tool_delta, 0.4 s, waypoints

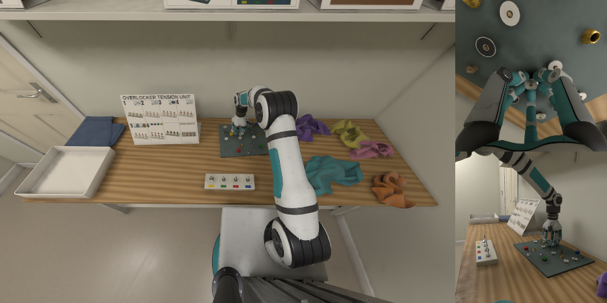R 78 758 682, 0 100 0, -100 0 5, 23, tips 0 -20 146, 18 -6 147, 12 16 146, -11 15 146, -18 -6 146. Camera 782, 0 83 56, 100 0 0

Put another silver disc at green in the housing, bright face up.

R500500490500500500484t500504498i494502497m497496499r503495498l505502498
